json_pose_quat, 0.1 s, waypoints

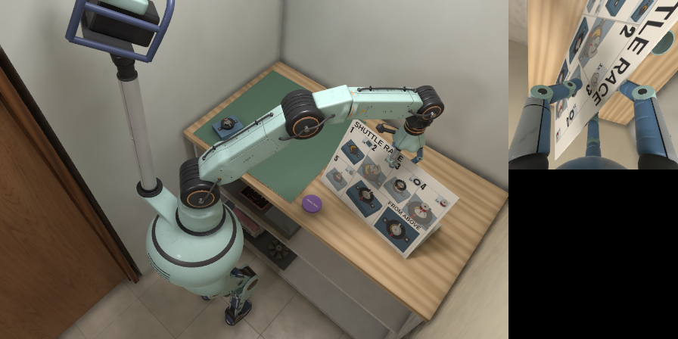R 497 -382 264, -1 0 -100, 99 -14 -1, 40, tips 0 -28 147, 24 14 147, -24 14 147. Base. Camera -386 -577 1281, 43 40 -81, 69 -73 0
{"arm": {"position": [0.497, -0.382, 0.264], "rotation": [0.003, -0.755, -0.656, 0.005], "gripper": 0.040, "thumb": [0.000, -0.028, 0.147], "index": [0.024, 0.014, 0.147], "middle": [-0.024, 0.014, 0.147]}, "base": [0.000, 0.000, 0.000]}

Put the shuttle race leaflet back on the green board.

{"arm": {"position": [0.466, -0.378, 0.274], "rotation": [0.044, -0.754, -0.655, 0.040], "gripper": 0.039, "thumb": [0.000, -0.027, 0.146]}}
